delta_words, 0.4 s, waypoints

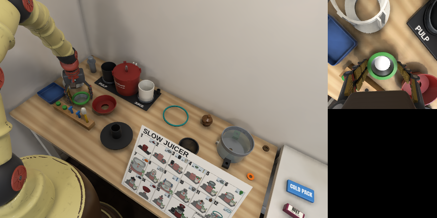R -368 873 750, 0 100 -1, 96 0 29, 90. Base. Camera 904, 7 78 63, 100 -9 0

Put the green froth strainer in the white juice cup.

R right 16 up 67 away 2 ccw 1 close 9 B500500500
